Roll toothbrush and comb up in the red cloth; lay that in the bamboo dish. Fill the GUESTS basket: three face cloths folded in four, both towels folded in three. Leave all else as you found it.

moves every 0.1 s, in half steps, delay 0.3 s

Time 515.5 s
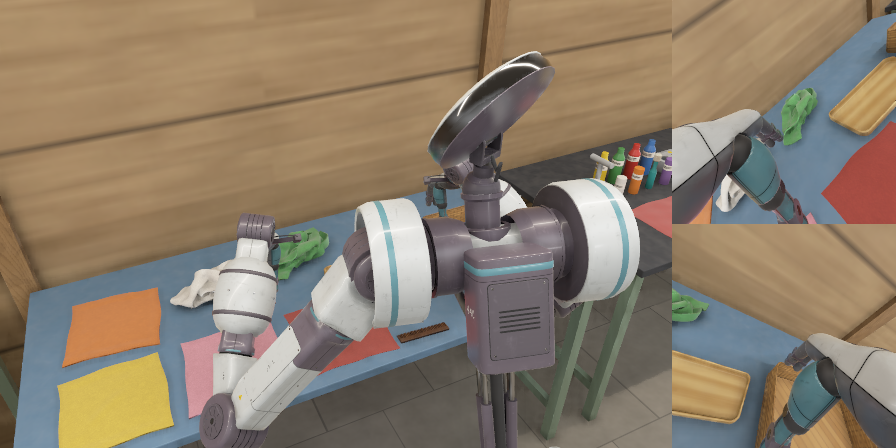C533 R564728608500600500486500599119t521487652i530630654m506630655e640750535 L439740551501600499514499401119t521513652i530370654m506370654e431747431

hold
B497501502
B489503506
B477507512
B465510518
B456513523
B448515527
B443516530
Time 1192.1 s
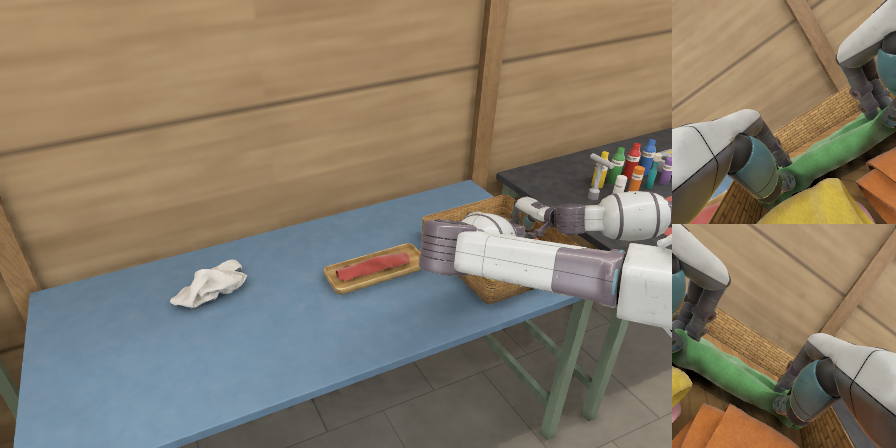C533 R635760635481587545466451580002t522539653i531562655m504561655e767710566 L593761616481587545534549420000t522462653i530440654m504443653e548676488

hold
R497504508499500498500 L496504506497502499500e503492507
R494508516497500499500 L493506514
R492510521495500498500 L490510522495500498500
R491514524495500498500 L487514525494500496500
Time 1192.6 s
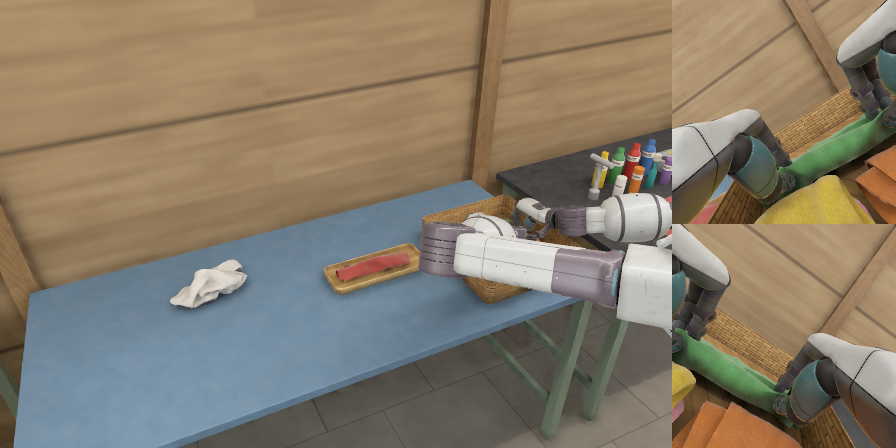C533 R635760634481587546466451580002t522539653i531562655m504561655e768710565 L593762616480587546534550420000t522462653i530440654m504443653e548677487

R490510522497500497500 L488508523497500497500
R493506514 L493506514497500499500
R499500507
L500500500
hold
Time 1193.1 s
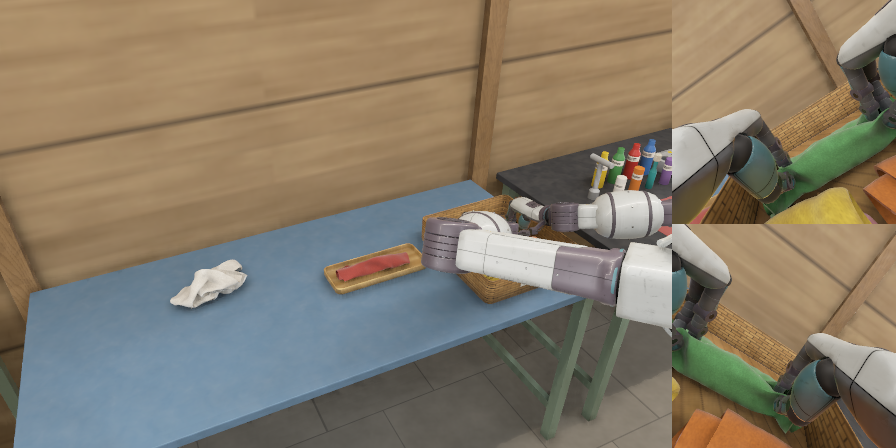C533 R633763640483589542465455582002t522539653i531562655m504561655e764710566 L591764621483589542535546418000t522462653i530440654m504443653e550676490

R500502500
R500502500500500500500t504534487i497477489m503489494 Lt503468489
R500498500498500501500t502525492i498488494m502497496 L500498500t502477493i499511495m501499499
R502494499t501506498i499508500m501513500 L501496497497500499500t500495498i500491500m501483501
R503492497497500499500t500492500i499519501m501521500 L501494497t499507500i500477500m501480501e499486503
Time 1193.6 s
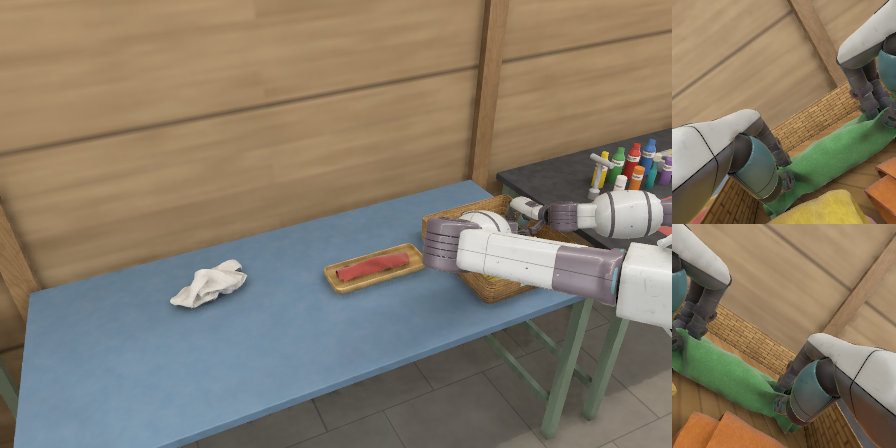C533 R633763640483589542465455582002t522539653i531562655m504561655e763710566 L591764622482589542535545418000t522462653i530440654m504443653e551676491

R503494497t500488501i500521499m501519500 L501494497t500510500i500477499m501477501
Rt499486501i500520498m501516499 L501496497t500512501i500479499m501483501
Rt500494501i500509499m500506500 L499498498t500505501i500492500m500491501
Rt500499500i500501500 Li500499500
Lt500499500i500503500
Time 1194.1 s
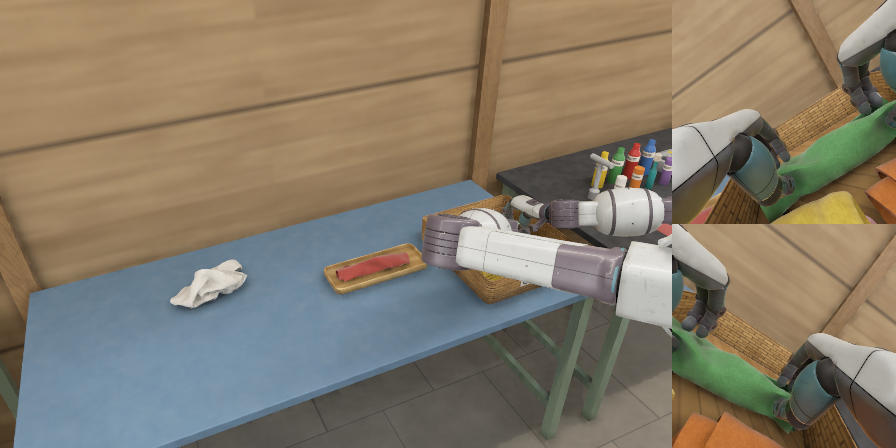C533 R633762639483590540465456583029t522533653i530582655m506583655e764709567 L591763621483590541535544417029t521467653i530417654m506420654e550675491

Rm500499500
Rt500501500
Li500501501
R499496498e500490504 L502498499497500499500
R501488493495500498500 L504490494495500498500
R504480489489500496500 L507480490492500497500
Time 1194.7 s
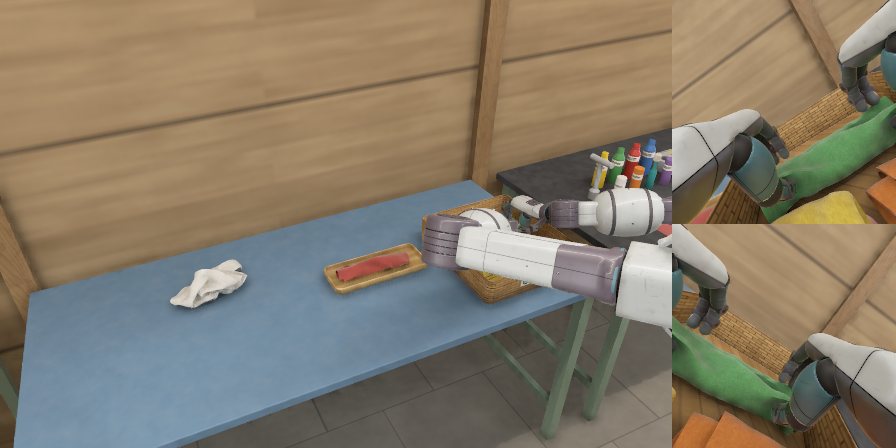C533 R633762639483590540465456583036t522530653i530586654m506586655e764709567 L591763621483590541535544417036t522470653i530414654m505414655e550674491

R507474486487500495500 L507474486487500495500
R506466489486500493500 L506468489484500494500
R505462491484500494500 L503460492484500494500e497450503
R502460495484500494500 L502460495484500494500e497446503
R501458497484500494500 L503458497484500494500e500450504
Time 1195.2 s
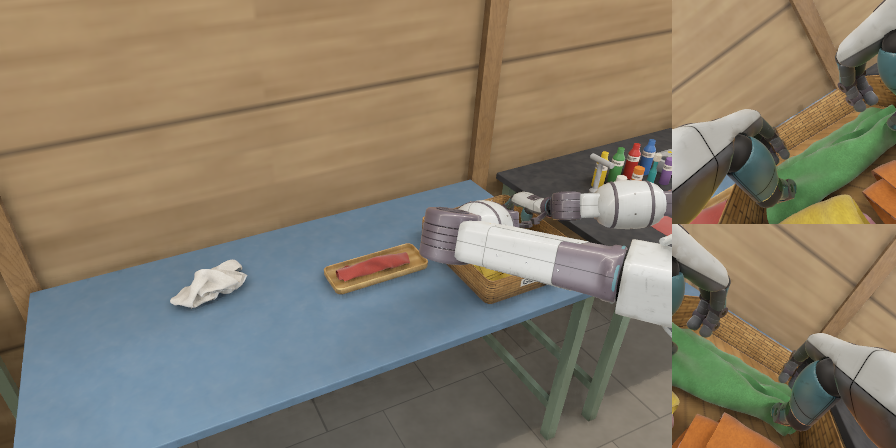C533 R634757636486593534464463586035t522530653i530586654m506586655e764705569 L592759618486593534536537414035t522470653i530415655m505414655e549670491

R501460497486500493500 L503462497484500494500e502456504
R500460500489500494500 L500460500487500495500e501460502
R500468500489500496500 L500468500489500496500e501468502
R500478500492500497500 L500478500492500497500
R499482503495500498500 L499480503495500498500
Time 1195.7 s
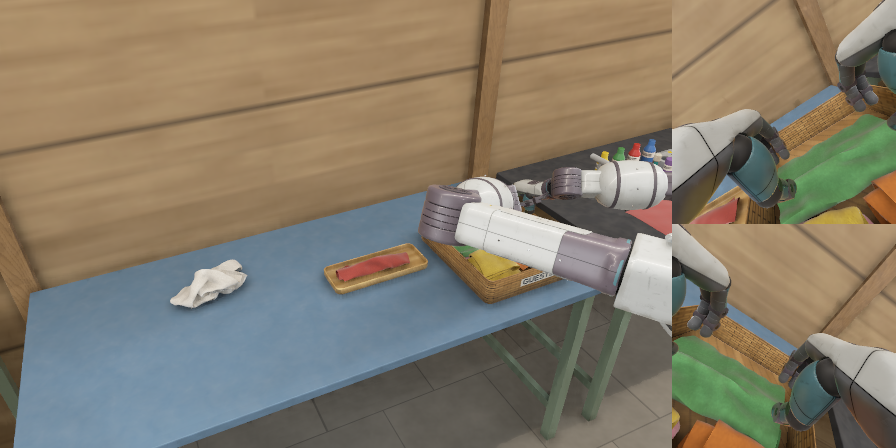C533 R635746635491597521462477590035t522530653i530586654m506586655e764696572 L593748617491597521538522410035t522470653i530415655m505414655e549657491

R500492500
hold
hold
hold
R498504510497500499500t500497500i500503500m500503500 L494504507499500498500t500503500i500497500m500498500
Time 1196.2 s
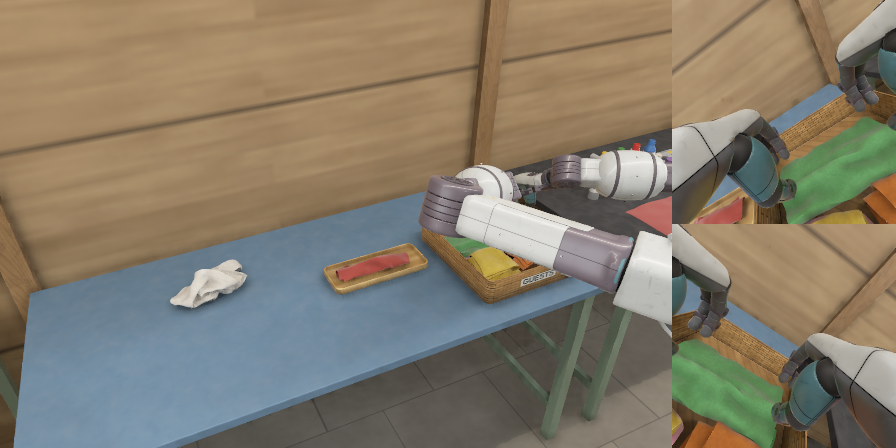C533 R635742634493599516462483591035t522530653i530586654m506586655e762692574 L593743616493599515538517409035t522470653i530415655m505414655e549652492

R496510517495500498500t500494500i500506500m500506500 L489508514497500497500t500506500i500493500m500494500
R493514525494500496500t500490500i500509500m500509500e480490504 L483514521492500497500t500509500i500490500m500491500
R493516529491500495500t500489500i500511500m500511500 L480516524489500496500t500511500i500489500m500489500
R493516534491500495500t500488500i500511500m500511500 L476516526491500495500t500511500i500489500m500489500
R493520534489500496500t500491500i500509500m500509500 L476520524491500495500t500509500i500491499m500491499
R491516534489500496500m500505500 L476518526489500496500e519502522
